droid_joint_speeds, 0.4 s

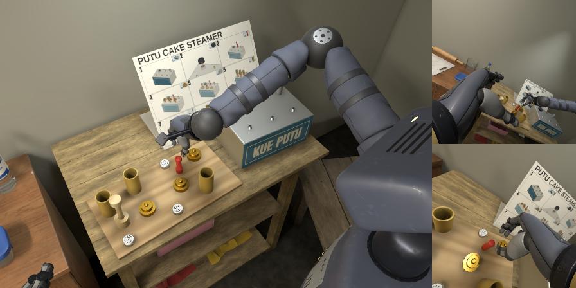R joints 111 32 -120 107 59 -74 110, 588 -153 119, 10 1 -100, 90 -43 8, 30, tips 15 24 125, 24 69 125, 6 69 125, -10 40 66, -21 39 59. L joints 28 42 49 133 100 -97 73, 349 292 401, 22 -92 -32, -97 -18 -16, 96, tips 15 12 123, 21 -106 124, 4 -106 125, -13 -107 122, -28 -104 102. Torso joints 624. Camera 133 315 859, 38 -54 -75, -80 -59 2

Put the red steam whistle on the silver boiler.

[-0.06, -0.08, -0.01, -0.18, 0.19, 0.14, -0.33, 0.69, 0.000, 0.000, 0.000, 0.000, 0.000, 0.000, 0.000, 0.000, 0.000, 0.000, 0.000, 0.000, 0.000, 0.000, 0.000, 0.00, 0.00, 0.00, 0.00, 0.00, 0.00, 0.00, 0.00, 0.000, 0.000, 0.000, 0.000, 0.000, 0.000, 0.000, 0.000, 0.000, 0.000, 0.000, 0.000, 0.000, 0.000, 0.000, 0.000]
